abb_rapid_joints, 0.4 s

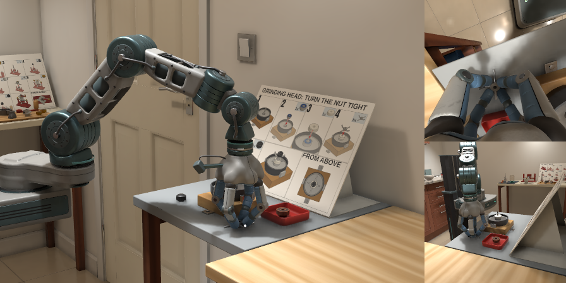R joints 60 -5 36 84 0 61 -84, 401 -511 17, 0 0 -100, 87 49 0, 21, tips 0 -22 154, 18 0 153, 0 18 153, -19 0 153. Torso joints 512. Base. Camera -410 -1645 523, 53 82 -22, 84 -54 0
MoveAbsJ [60.1,-5.2,35.5,83.6,0.1,61.0,-84.3], vmax, fine, tool0;
g_MoveTo 21.0;
Set_thumb [0.0,-21.8,154.4];
Set_index [17.7,0.0,153.4];
Set_middle [0.0,18.2,153.1];
Set_ring [-18.6,0.0,153.1];
Set_torso [512.2];
Set_base [0.0,0.0,0.0];

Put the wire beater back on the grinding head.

MoveAbsJ [60.1,-5.2,35.5,83.5,0.1,61.1,-84.3], vmax, fine, tool0;
g_MoveTo 29.7;
Set_thumb [0.0,-20.8,157.3];
Set_index [26.0,0.0,157.8];
Set_middle [0.0,27.3,157.5];
Set_ring [-27.7,0.0,157.6];
Set_base [0.2,0.0,0.0];
